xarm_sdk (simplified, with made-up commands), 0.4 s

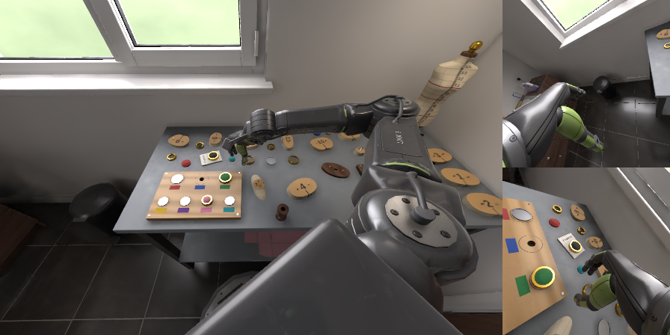R 472 -257 70, 0 0 -100, 100 6 0, 48, tips 15 15 124, 24 78 125, 6 79 125, -10 40 66, -21 39 60. L 424 418 361, 0 0 -100, -100 0 0, 96, tips 15 12 123, 21 -106 124, 4 -106 125, -13 -107 122, -28 -104 102. Base. Head -35 49. Camera 85 -44 523, 53 -37 -76, -57 -82 0
right.set_servo_cartesian([471.7, -257.2, 70.5, 179.8, -0.2, 93.5])
right.set_gripper_position(428)
right.move_thumb(15.2, 15.1, 124.5)
right.move_index(23.8, 78.2, 125.4)
right.move_middle(6.2, 78.8, 125.2)
right.move_ring(-9.9, 39.8, 65.7)
right.move_little(-21.5, 38.9, 59.6)
left.set_servo_cartesian([423.9, 417.9, 361.2, 179.9, -0.1, -90.0])
left.set_gripper_position(850)
left.move_thumb(15.0, 12.0, 123.1)
left.move_index(21.1, -105.7, 124.2)
left.move_middle(4.0, -106.2, 125.3)
left.move_ring(-12.5, -106.9, 121.5)
left.move_little(-28.1, -104.4, 102.2)
base.move(0.0, 0.0, 0.0)
head.move(-35.0, 49.3)

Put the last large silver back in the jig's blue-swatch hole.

right.set_servo_cartesian([441.9, -344.8, 68.1, 179.8, -0.3, 88.8])
right.set_gripper_position(431)
right.move_thumb(15.2, 14.8, 124.5)
right.move_index(23.8, 77.8, 125.4)
right.move_middle(6.2, 79.2, 125.1)
right.move_ring(-9.9, 39.8, 65.6)
right.move_little(-21.0, 38.9, 59.3)
left.set_servo_cartesian([423.5, 417.4, 361.6, 179.9, -0.1, -90.0])
base.move(-0.1, -0.1, 0.0)
